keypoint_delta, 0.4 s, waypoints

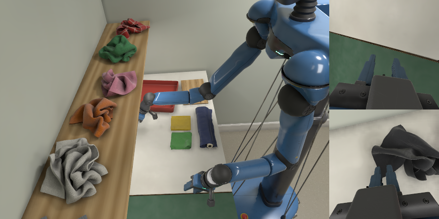R -278 1033 1013, -57 82 0, 1 0 100, 14. L 38 1009 553, -52 83 21, 85 53 -1, 39. Base. Camera 1855, -5 68 73, 100 8 0

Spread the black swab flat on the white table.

R502498499500499501500499501 L503499499499500501499500501 B521495500
